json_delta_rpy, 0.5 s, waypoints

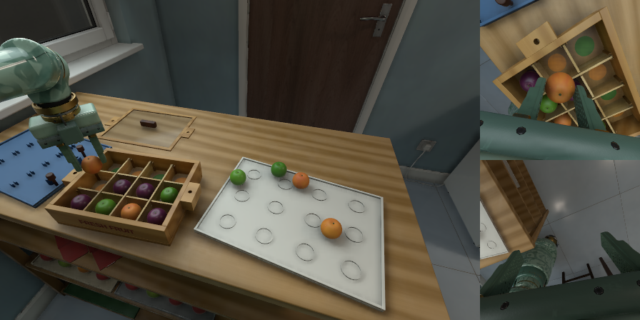R 542 -384 303, 0 0 -100, 0 -100 0, 110. L 402 516 109, 0 -1 -100, 86 -51 1, 40. Base. Head 26 41. Camera 196 37 458, 68 33 -66, 44 -90 0

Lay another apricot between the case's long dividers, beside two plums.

{"right": {"position": {"x": 0.2, "y": -0.2, "z": -0.2}}, "left": {"position": {"x": -2.7, "y": 10.8, "z": -10.0}, "rotation": {"roll": 0.3, "pitch": 0.0, "yaw": -0.1}, "grip": 0.36}, "base": {"forward": 0.0, "left": -0.1, "turn_left": 0.0}}
